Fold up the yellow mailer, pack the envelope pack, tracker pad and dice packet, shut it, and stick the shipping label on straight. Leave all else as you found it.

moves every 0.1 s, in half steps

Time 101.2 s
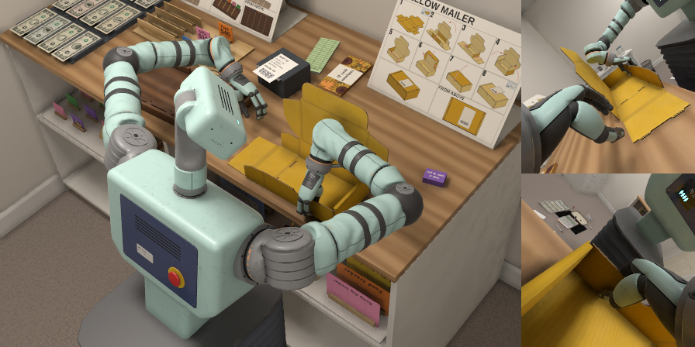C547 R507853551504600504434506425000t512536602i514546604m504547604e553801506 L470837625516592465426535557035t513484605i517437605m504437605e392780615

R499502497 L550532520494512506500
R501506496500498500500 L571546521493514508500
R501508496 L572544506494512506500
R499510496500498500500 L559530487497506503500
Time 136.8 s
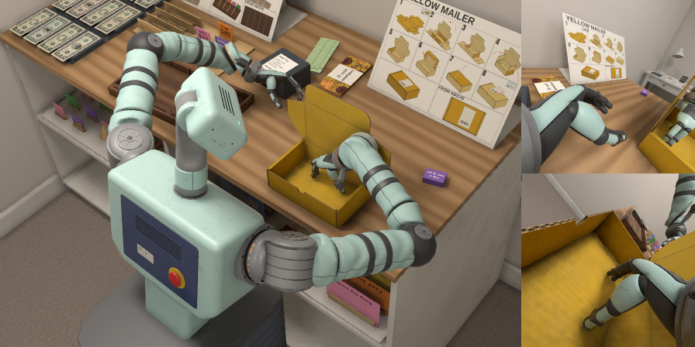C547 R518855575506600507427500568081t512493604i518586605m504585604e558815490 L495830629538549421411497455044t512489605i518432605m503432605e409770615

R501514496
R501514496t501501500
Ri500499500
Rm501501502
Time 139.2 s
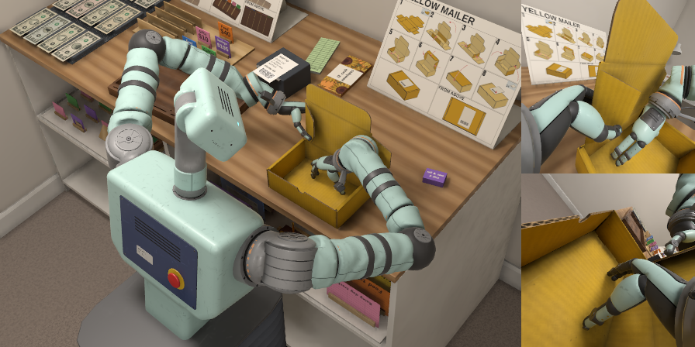C547 R518855575505599509427498568080t513493604i518586605m504586605e558815489 L511828594540552424412498452026t512478603i518440604m504438605e411768615

Rm501502501 Lt502491498i500505499m500504499
L504498499t501492498i500505499m500504500
L504498499t501492498i500506499
Ri500499500 L504498501t501492498i500506499m500503500
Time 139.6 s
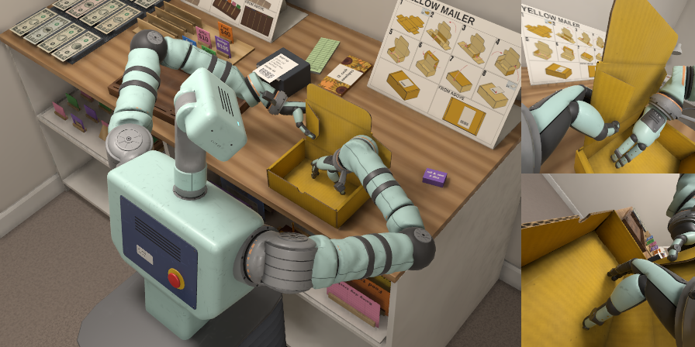C547 R518855575505599509427498568080t513493604i517585605m504586605e558815489 L512828594540552424412498452016t512472602i518444604m504442604e412769615

L504498501t501492498i500506499m500503499
Lt501492498i499507499m500504499
Ri501500500 L502498501t501491497i499507498m500504499
L502498501t502490497i500508498m500504500
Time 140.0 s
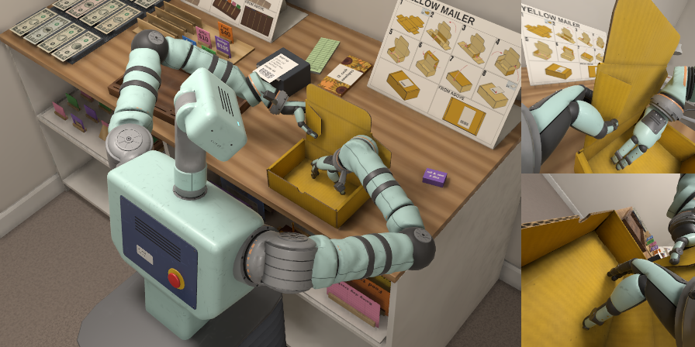C547 R518855575505599509427498568080t513493604i517585605m504586605e558815489 L513828594540552424412498452008t512468602i517448604m504447603e412769615

Lt502488496i500508498m500503500
Lt502487495i500509497m500503499
Lt502485494i499511496m500503499
Lt502484494i500512496m500504499
Rm500503501 Lt502483493i500513496
Lt502481492i500514495m500504499
Lt502480491i499515494m500505499
Lt502478490i499516494
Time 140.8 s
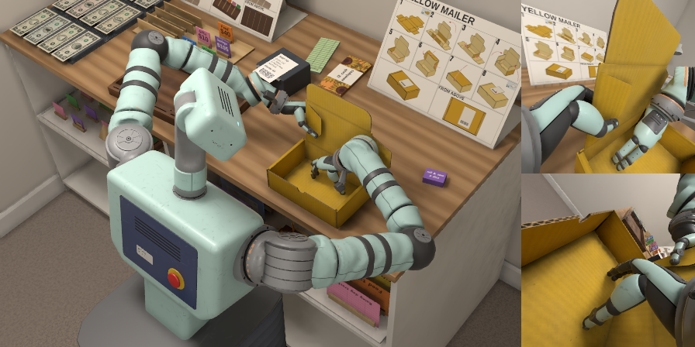C547 R518855575505599509427498568080t513493604i518585605m503586605e558815489 L513828594540552424412498452005t513467603i518449604m503451603e412769615

Ri500501500
L499498496t502480491i499514494
L497498495t501489496i499507497m500502499
L497498497t500499500i499500500m500500499
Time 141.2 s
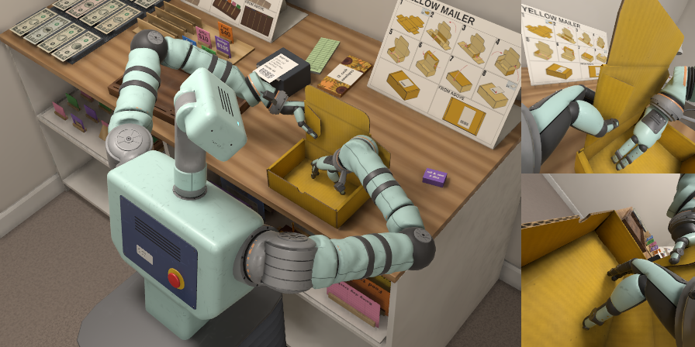C547 R518855575505599509427498568080t513493604i518586605m503586605e558815489 L513828594540552425412498452005t513468603i519450604m503451604e412769615

L497498497t500500499i500499500m500499500
L495498496t500501500i500499500m500499500
Ri500499500 L494498498t500499499
L494498500t500500499m500499500
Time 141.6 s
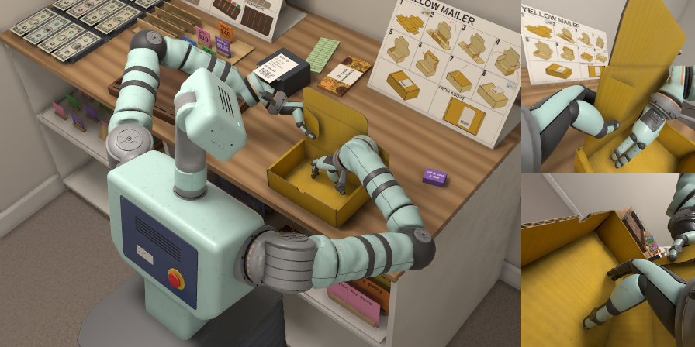C547 R518855575505599509427498568080t513493604i518586605m503586605e558815489 L512828593540552424412498452010t512470603i518447605m503449604e411769615

L491498501t500506500i500495500m500494500
L489498503t501513501i500489500m500489501
R501490498497500497500 L488498505t501510501i499492500m500492501
R501446498497500495500 L488500505t501513501i499489500m500492501
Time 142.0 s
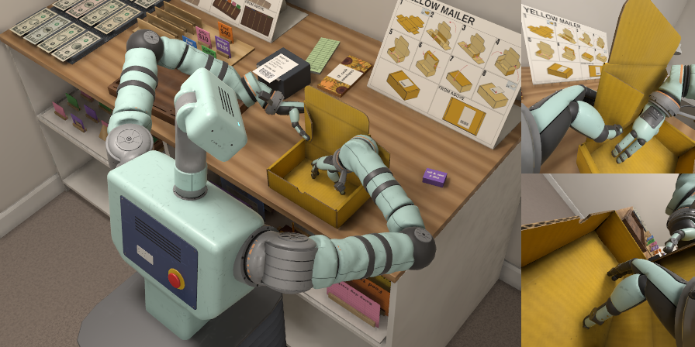C547 R518855575506599508427499568080t513494605i518586605m503586606e559815489 L510828594540552424412498452026t513479604i518439605m503441605e409768615

R498404499501498496500t501500500m500499500 L486498504t500509500i499496500m500497500
R499390496503498497500t498498499m500498499 L484496505t500512499i500495500m500494500
R512406475508498501500t498503499i500494500m500496499 L477496514t500506499
R535438442514500509500m500497499 L465498531t500504500i500494500m500493500
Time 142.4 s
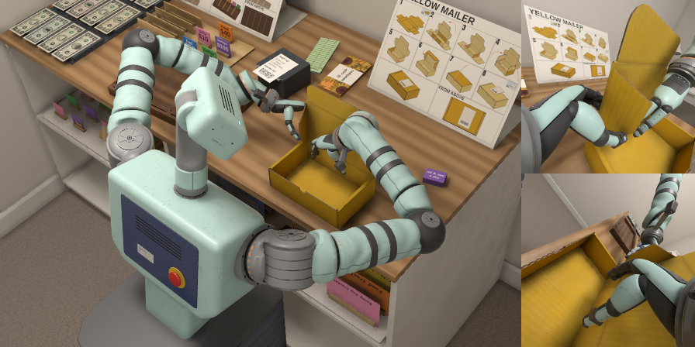C547 R520833573508599512426498567077t514495605i518584605m503586605e563803488 L506828597540552424412498452047t513492604i518432605m503434605e406767615

R551462420518500516500t499509500i500491500m500492500 L470498554i500494500m500494500
R558476409521500519500t499505500i500495500m500488500 L485498575t500502501i500496500m500495500
R558484416515506524500t499506500i500495500m500488500 L487496561507506498500m500497500
R552490428506514527500t500505500i500495500m500495500 L474494515518514497500
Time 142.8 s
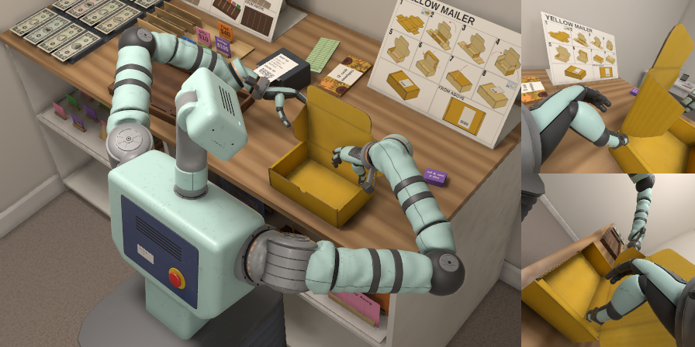C547 R532827556494597525429478567060t513503604i518575605m504574605e567804462 L501828610539553425411500454055t513495604i518427605m503428605e405766614

R543494444495520528500t500505500i500495500m500495500 L462494480525520495500
R536498459489522528500t500505500i500495500m500496500 L459492470527522494500
R531500468487522527500t500505500i500496500m500496500 L461494471527524496500m500499500
R530500472487522527500t500504500m500499500 L461494471527524496500
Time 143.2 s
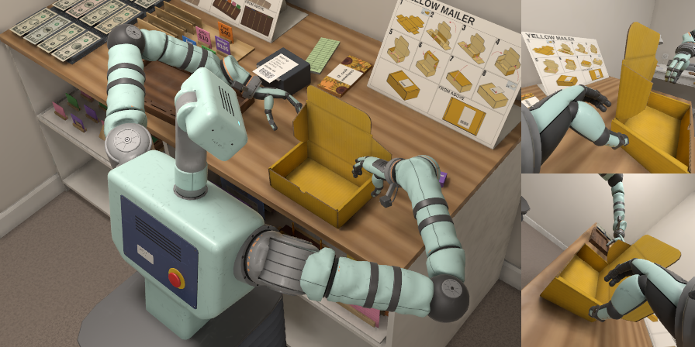C547 R540826546478595522447469579048t513508604i518569605m504569605e566803448 L492828605529566431405510470056t513495605i518427605m503427605e398762613

R529500474487522527500t501511499i500493499m500496499 L462494469527524496500i500499500
R527500473487522527500t500501500i500499500m500499500 L462494469527524496500
R529500476485522527500t500505500i500496500m500497500 L462492469527524496500t500501500
R528500479485520527500t500497500i500502500m500499500 L460492468527524496500
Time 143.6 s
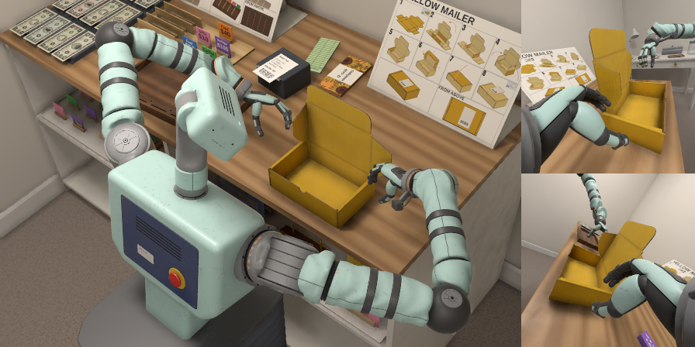C547 R546826541461591517468469590040t513514604i518566605m504567605e565801441 L484827599520579442402518490057t513495605i518426605m503426605e392758610

R530500486488522525500t500499500i500501500m500499500 L464494469527524496500i500499500m500499500
R531500495488522525500 L474494471527522494500
R530502503490522526500 L486494470527522494500t500501500i500499500m500498500
R532502512490522526500 L498496474527522494500
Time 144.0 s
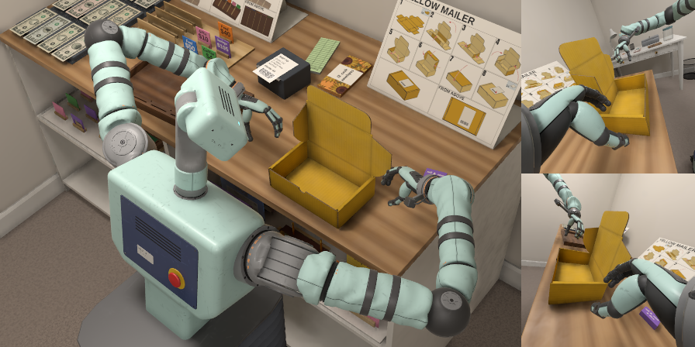C547 R553827540446582517490474596041t513513604i518566605m504566605e565800439 L478827593515589457403522511058t513496605i518425605m503425605e388754608

R535502522489522528500t500499500 L508496475528522492500t500502500i500498500m500498500
R535502530489522528500 L513496473526522490500
R533502534490522526500i500501500m500501500 L517496474526520490500t500502500i500498500m501498500
R533500536490522526500t500499500 L519496474526520490500t500502500
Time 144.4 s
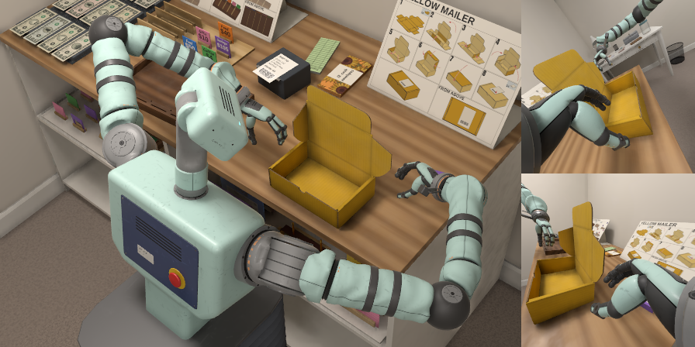C547 R560827546432571520511483598042t513512604i518566605m504566605e566803445 L481827588516595475408524531062t513498605i518423605m503423605e392752608

R533502534490524526500t500499500 L517498474526520490500t500502500i500498500m500498500
R533502534492524525500e501520538 L517498474526520490500t500502500
R533502536491522527500t500498500i500501500m500501500e498524539 L519496473526520490500t500502500i500498500m500498500
R533502536490522526500e499520542 L521498473528520490500
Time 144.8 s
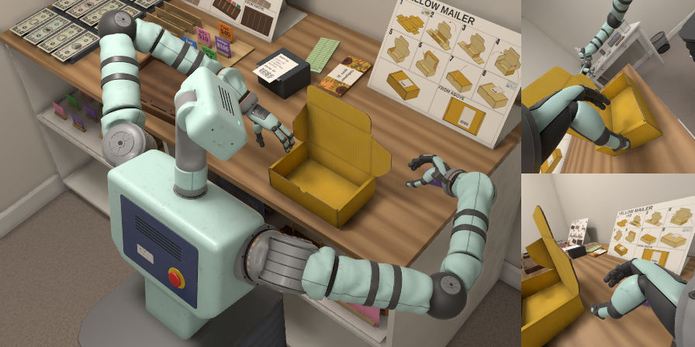C547 R568828555422557527529495595043t513512604i518567605m504567605e566806453 L486827583521598492416522550066t513500605i518421605m503421605e398748607

R525502527492518518500t500499500e500516532 L526502471528520492500t500503500i500497500m500497500
R511500512498510508500e499508516 L539504464527520494500
Re498504506 L555508459525516502500t500504500i500496500m500495500
L574514452519508512500i500497500
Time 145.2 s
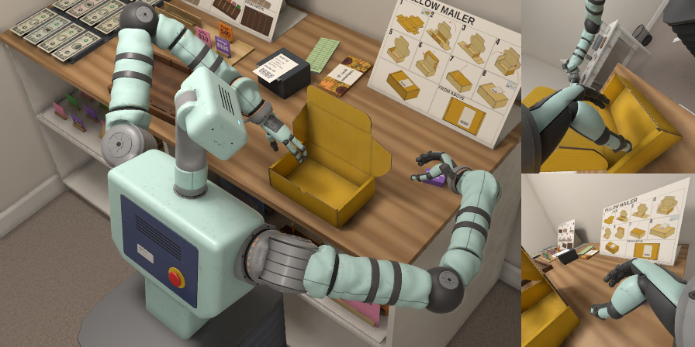C547 R572828559420551531537502593045t513511604i518568605m504568605e566808457 L494828577524597507424514564072t513503605i518419605m503419605e415741603

R497498497500500500500 L575526455512502516500t500503500i500497500m500496500
L564538464508500513500t500502500i500498500
R497496501 L539548477506500508500
L513554492
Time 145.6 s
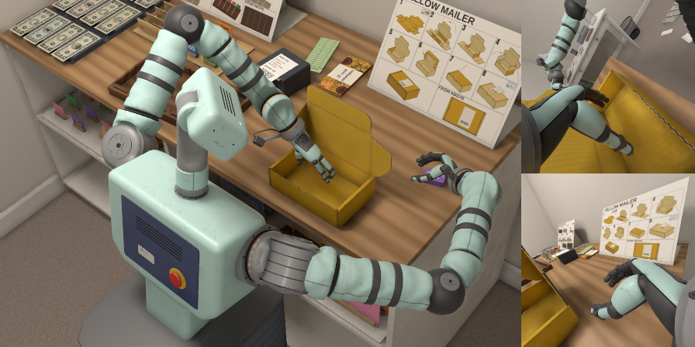C547 R572828558420551532538502593045t513511604i518568605m504568605e566808457 L509837569512598516426498567079t513507604i518414605m503414605e440739593

L498544499500498500500
L496520501
L496502499
hold
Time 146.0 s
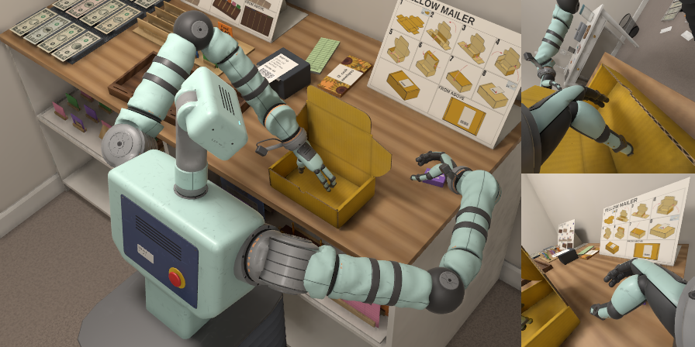C547 R571828559420551531538502593045t513511604i518568605m504568605e566808457 L510843569512598516425498566080t513507604i518414605m503414605e444743594

hold
hold
R496496501
R493496502 L495498503
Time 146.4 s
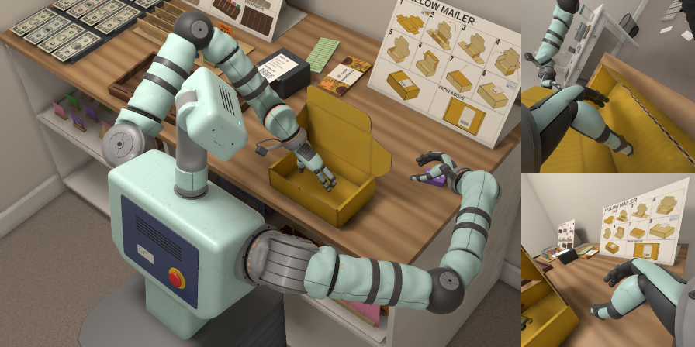C547 R572828558420551532538502593045t513511604i518568605m504568605e566808457 L510843569512598516425498566080t513507604i518414605m503414605e444743594

L495496503
R496496501
hold
L498498499
L498500499
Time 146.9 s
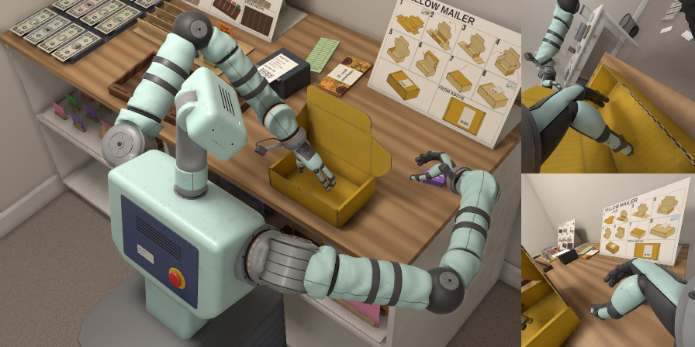C547 R571828559420551532538502593045t513511604i518568605m504568605e566808457 L509843569512598516425498566080t513507604i518414605m503414605e443743594

L496518499499502497500
L493542496497502497500
L492556498
L496558499
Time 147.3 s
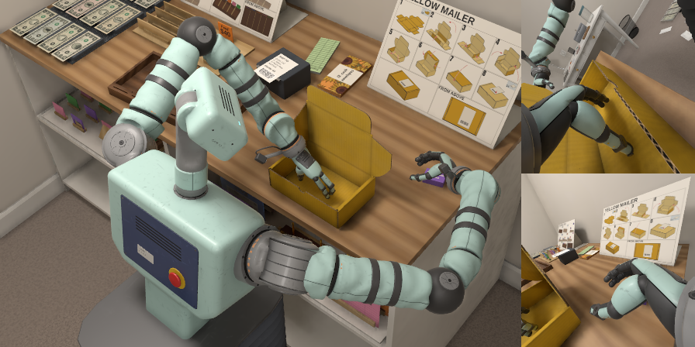C547 R571828559420551532538502593045t513511604i518568605m504568605e566808457 L509850569513598515426500567080t513507604i518414605m503414605e445751598

L498538499
hold
L496514501i501502501
hold
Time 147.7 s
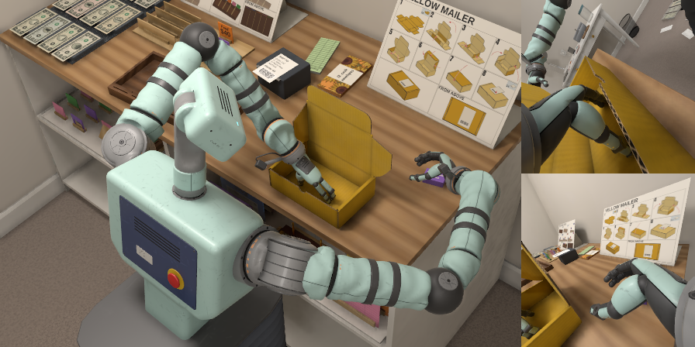C547 R571828558420551532538502593045t513511604i518568605m504568605e566808457 L509855568514598515425501567081t511507604i516413605m502414605e446755599

Li502503501
Lt503499501m502500501
Li503503501
R499496502
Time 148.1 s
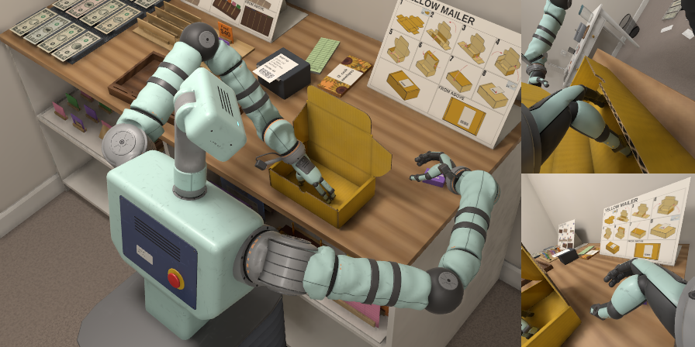C547 R571828559420551532538502593045t513511604i518568605m504568605e566808457 L509855568515598514425501567081t511507604i517413605m503414605e446755599

L497514501501502503500i503504501m502500501
L496514501t503499501
hold
R500498500 Lt503498501
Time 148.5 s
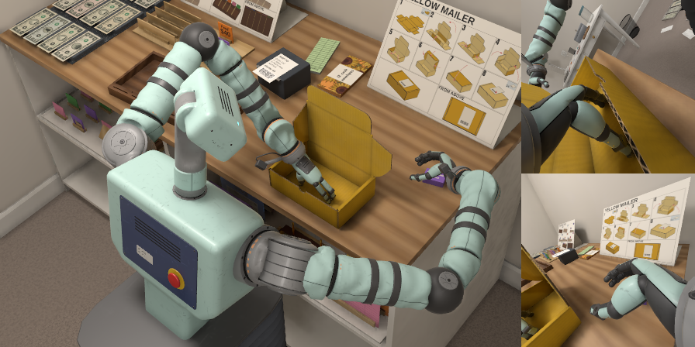C547 R571828559420551532538502593045t513511604i518568605m504568605e566808457 L509855568515598514426502567081t512508604i517413605m503415605e445755599

R490496512 Li503504502
R463496537500502500500 Lt503498501
R442496549i500501500m500501500 Li503505502
R437496532500502500500 Lt503497501m502499501
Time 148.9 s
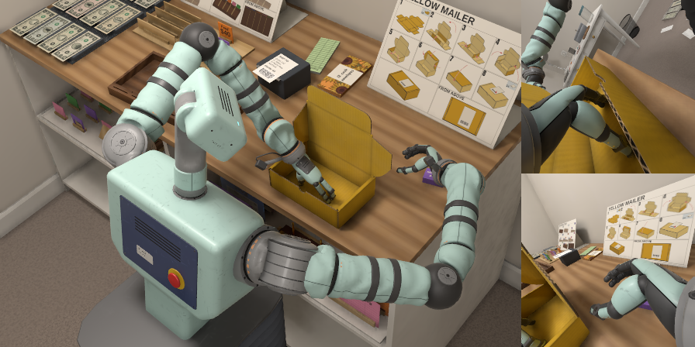C547 R564828565420551532538502592045t513511604i518568605m504568605e566809460 L509855568515598514426502567081t512508604i518414605m503415605e445755599

R439496508t500499500 Lt503498501i502503501
R442498486500502500500 Lt501495501i500503501m500501500
R442500477 Lt500492502i500505501m500503500
R437498488 Lt500491502
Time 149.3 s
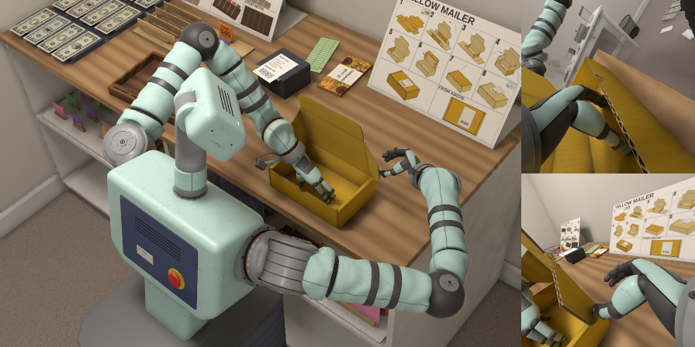C547 R551828563421551533540502592043t511513604i518569605m504569605e566808455 L509855568515598514426502567080t512507604i517414605m503415605e445755600

R434498508t502498500i500499500m500499500
R440498529t504497501 Lt502493502
R453498535t503501501i500496500m500496500 Lt502494501i501504501m501501500
R469498530t502505500i500497500m500499500 Lt502496501m501500500
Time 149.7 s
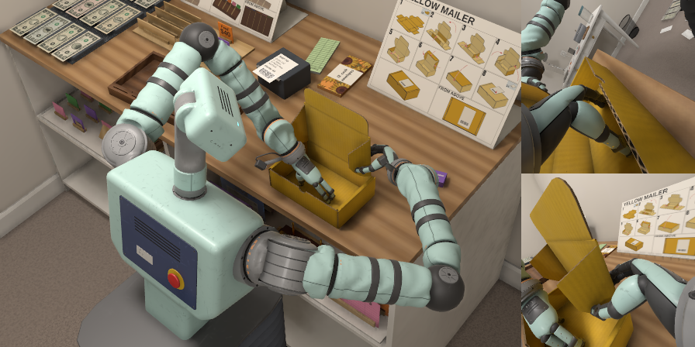C547 R538828568420551533539502592043t511511604i518566605m504567605e566807458 L509855568515598514426501567080t511507604i516413605m503415605e445755599

R483498520t502509500i500496500m500499500e504494520 Lt502497501i501503501
R491498514t502509499i500497500m500499500
R494498511i500497500m500498500 Lt502498501i501503501
R496496511t501507499i500496500m500497500 Li501502501
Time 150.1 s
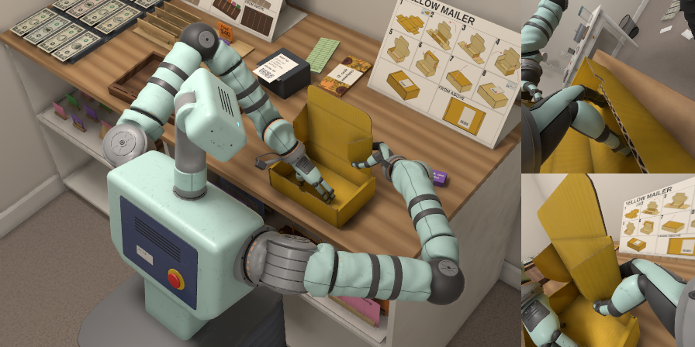C547 R537828571420551533539502592033t512518604i518563605m504565605e567806461 L509855568515598514426501567080t511507604i516413605m503415605e446755599

R497498510t501507499i500496499m500497499
R498498508t501508499i500495499m500496500 Lt502499501m501500501
R498498506t501508499i500495499m500496500
R498498506t501508499i500495500
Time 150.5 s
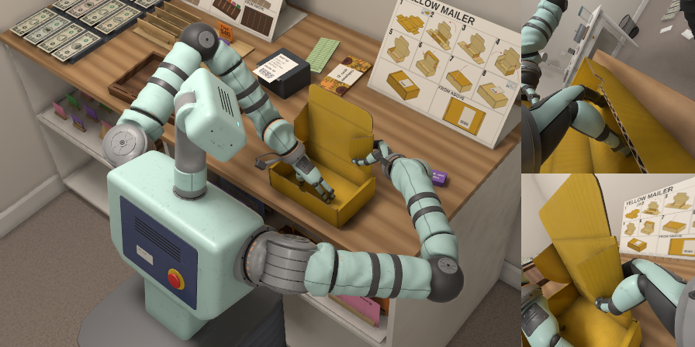C547 R536828572420551533539502592024t512523603i518559604m504561605e567806463 L509855568515598514426501567080t511507604i516414605m503415605e445755599

R498498506t502509498i500494499m500496499 Lt502497501i501503501
Rt502509498i500493499m500496499 Lt502495502i501504501m501501501
R499498504t501510497i500493498m500495499
R499498504i500493498
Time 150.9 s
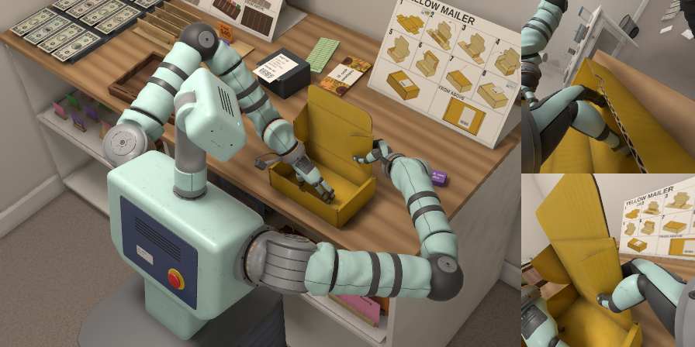C547 R536828573421551533539502592011t513531602i518553604m504556604e567806463 L509855568515598514426502567080t511507604i516413605m503415605e445755600

R499498504t501509498i500492498m500496500 Lt502496501i501504501
Rt501508498i499492498m500497500 Lt502497501i501503501m501500500
Rt501509497i499492498m500497499
Rt502511496i499490497m500496499 Lt502498501
Rt502513495 Li501502501
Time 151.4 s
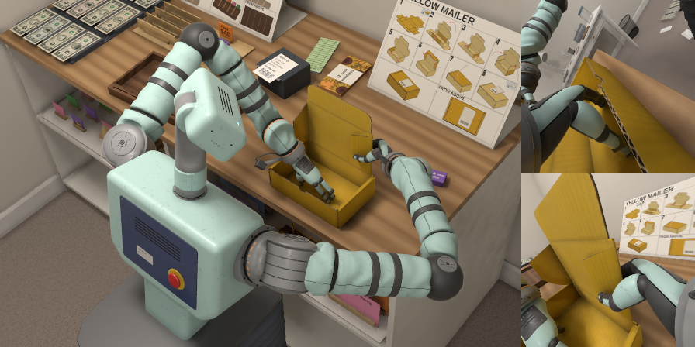C547 R536828573421551533540502592006t513533602i517551604m504551603e567806464 L509855568515598514426501567080t511507604i516413605m503415605e446755599

Rt502514495i500489497m500497500
Rt502515494i500487496m500497500
Rt502513495i500488496
Rt502515494i500487495m500496499
Rt502517493i500486495m500496498
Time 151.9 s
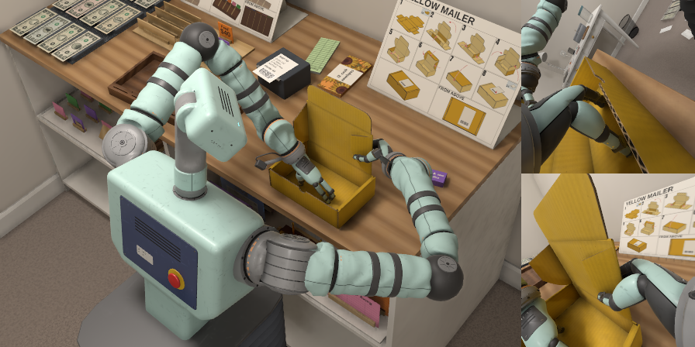C547 R537828573421551533540502592005t513533603i517551604m504550604e567806463 L509855568515598514426501567080t511507604i516413605m503415605e446755599

hold
R498498499
R496498499t501516494i499488496
R497498497t500507498i499495499m500499500
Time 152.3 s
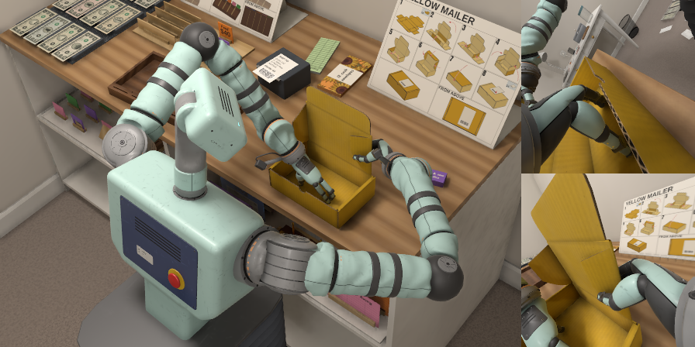C547 R536828573421551533540502592005t513532603i519550605m504549603e567806463 L509855568515598514426501567080t511507604i516413605m503415605e446755599

R497498495t500500499i499500500m500500501
R497498495t500499500i500501500m500501500
R497498495t500501499i500498499m500499499
R498498493t500501500i500499499m500499499
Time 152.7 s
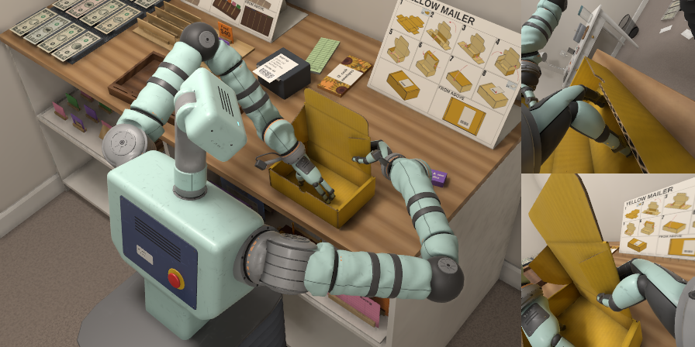C547 R536828572421551533540502592009t513530603i518553605m504551604e567806462 L509855568515598515426501567080t511507604i516413605m503415605e446755599

R500500494t500500499i500500499m500500499
R503500490t500491500i500506499m500507500
R504498489t500494500i500503500m500504500
R504498487t500489501i500507500m500509501
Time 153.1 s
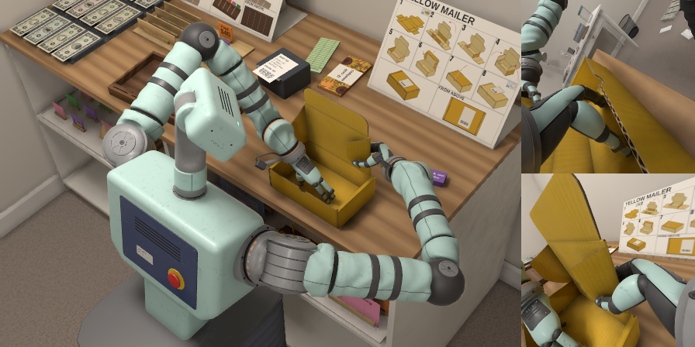C547 R537828570421551533540502592022t513523604i519558605m503557604e567806460 L509855568515598515426501567080t511507604i516413605m503415604e446755599

R507498485t500492500i499505500
R514498481t501487500i499510499m500512500
R524498478t501491500i499506500m500503500
R549498478t500492500i499507500m500505500
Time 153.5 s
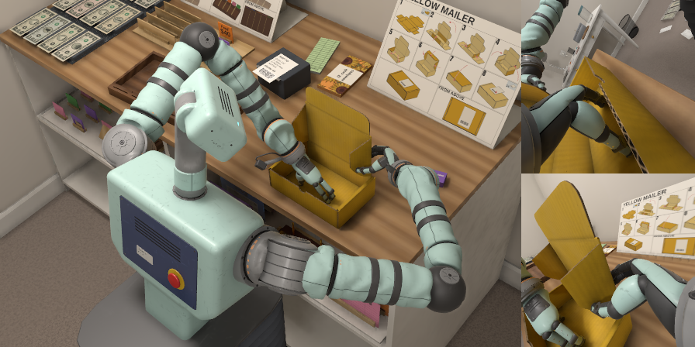C547 R540828565421551533540502592043t513511604i518568605m503567605e567806456 L509855568515598515426501567080t511507604i516413605m503415604e446755599

R576498480t500494500i500507500m500506500
R567494481504492493500i500504500m500506500
R542488482507482483500t500501500i500499500m500501500
R517484480509478480500t500501500i500499500m500501500
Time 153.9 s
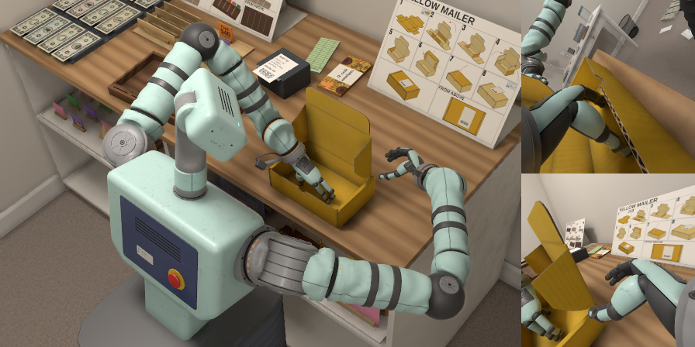C547 R553827561421553531535498594054t513506604i517573605m503572605e566808454 L509855568515598514426501567080t511507604i516413605m503415605e446755599

R501482477511476478500i500498500m500499500
R495480475512474476500
R493480475512474476500t500501500i500498500m500499500
R491482476512474476500m500499500
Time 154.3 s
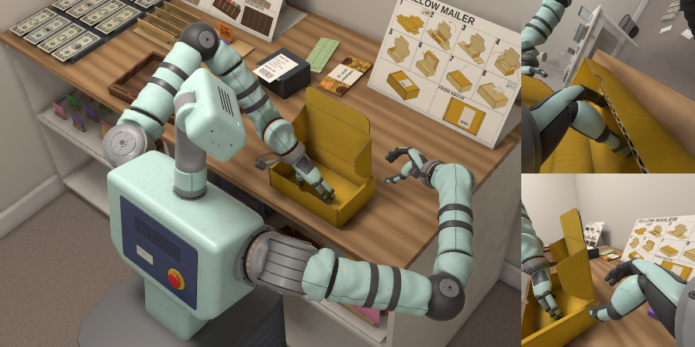C547 R554823555427566521513483598051t513508604i517571605m503571605e566808453 L509855568515598514426501567081t511507604i516413605m503415605e446755599

R493482477512474476500t500502500m500499500
R493480475512474476500m500499500
R493480477510474476500i500499500m500499500
R493480481510472476500t500504500i500498500
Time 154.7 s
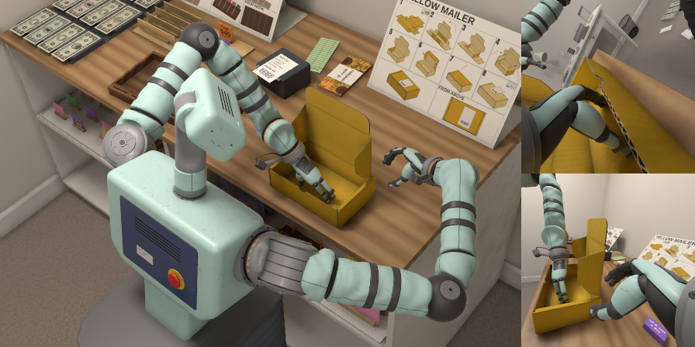C547 R553820549438577514490474596048t513509604i517570605m503570605e566806452 L509855568515598515426501567081t511507604i516413605m503415605e446755599

R492480485507472477500t500501500i500499500m500499500
R491478489505472477500t500503500i500498500m500499500
R492476493505472477500t499500500m500498500
R492476498505472478500
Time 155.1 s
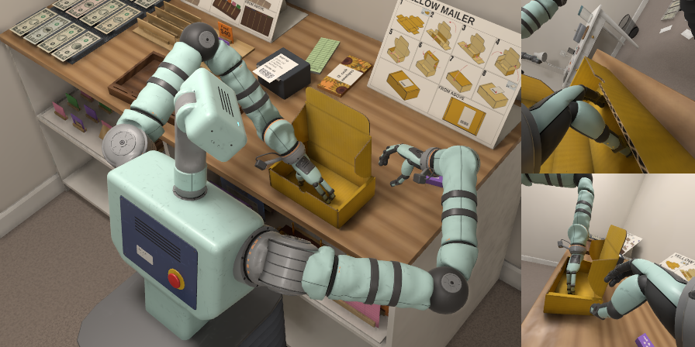C547 R552816546449585508467472590045t513511604i517568605m503569605e567803455 L509855568515598514426501567081t511507604i516413605m503415605e446755599

R491476501503472478500
R491476503502472475500m500499500
R492476506502472475500t500501500
R492476506501470477500
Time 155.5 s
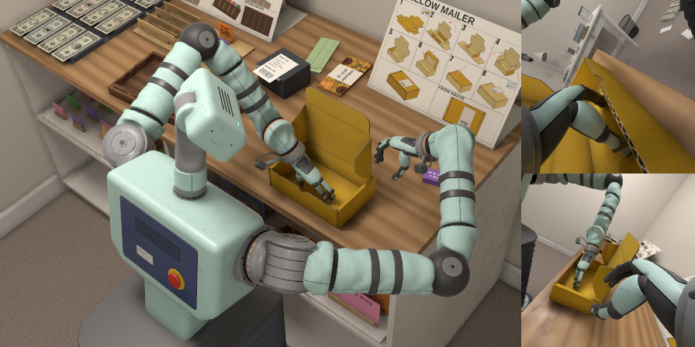C547 R551811546466594500441479578044t512511604i517567605m503567605e568798462 L509855568515598515426501567081t511507604i516413605m503415605e446755599

R492476506499470477500m500499500
R492474506500472475500
R489474507502472475500
R489476507501472477500
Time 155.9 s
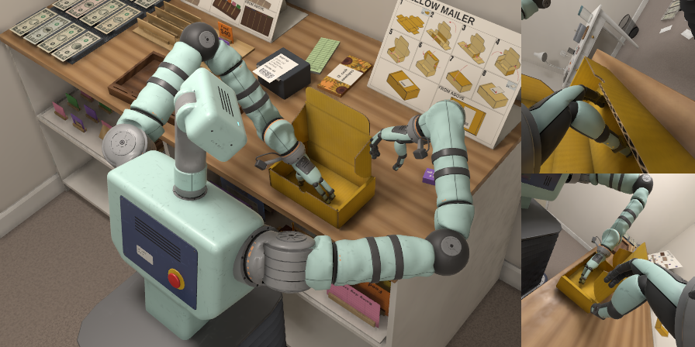C547 R550806547485599495422491562042t513512604i517567605m503567605e569792470 L509855568515598515426501567081t511507604i516413605m503415604e446755599

R491476508499474477500
R489474509500474475500
R489474509500472475500
R488474511498474474500
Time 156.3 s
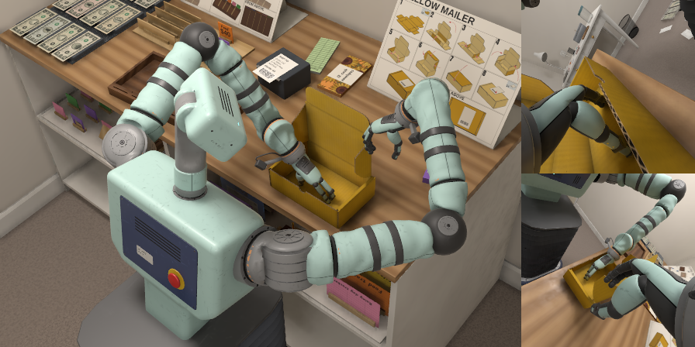C547 R548801548505600494411507545042t513512604i517567605m503566605e568785477 L509855568515598514426501567081t511507604i516413605m503415604e446755599

R486472512496476473500t500499500m500501500
R486472512496476472500
R485472514496476472500t500498500i500502500m500502500
R482470517495478471500
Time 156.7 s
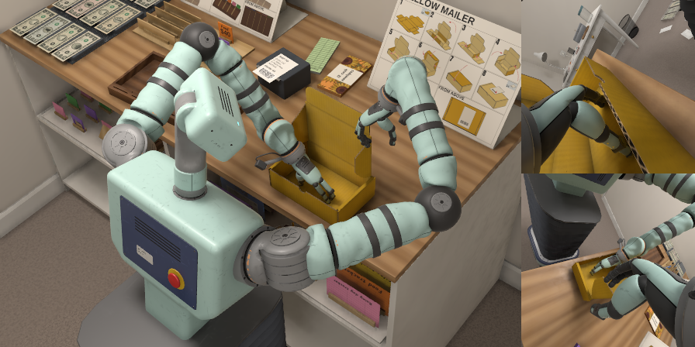C547 R546795551527596495408528527044t512511604i517567605m503567605e566776485 L509855568515598515426501567081t511507604i516413605m503415604e446755599

R482470517495480471500
R488478513498486480500
hold
hold
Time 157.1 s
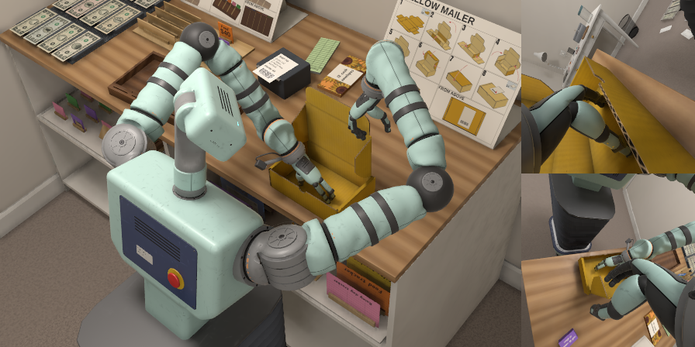C547 R544791553542591497411542517046t512510604i517569605m503568605e563770490 L509855568515598515426501567081t511507604i516413605m503415604e446755599

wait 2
R500500500
hold
R500500500
hold
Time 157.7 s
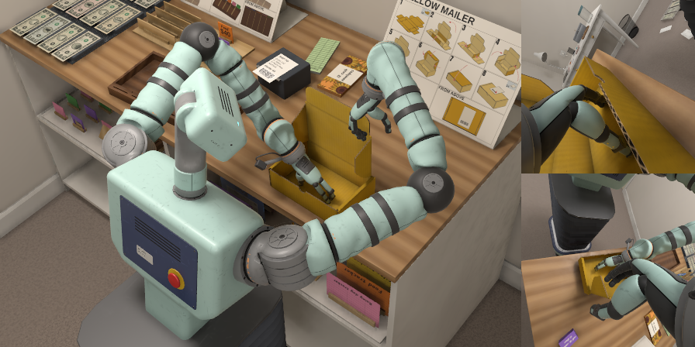C547 R544791553541591497411541517046t512510604i517569605m503568605e563770490 L509855568515598515426501567081t511507604i516413605m503415604e446755599

hold
R491486508496492486500t500499500i500501500m500501500
R484474516494482473500t500497500i500502500m500503500
R481472521495478469500e474450529
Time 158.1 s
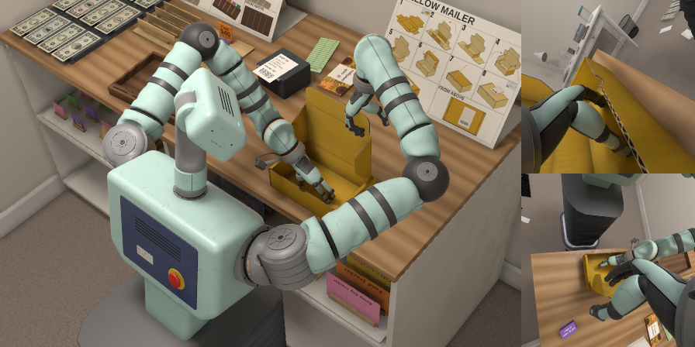C547 R543788555551586498414551510048t512509604i517570605m503569605e561766493 L509855568515598514426501567081t511507604i516413605m503415604e446755599

R481476521497478470500e473450525
R483478520498478472500i500501500m500501500e476462524
R484484522500476473500t500498500i500502500m500501500e476468524
R484490524502474473500m500501500e480480523
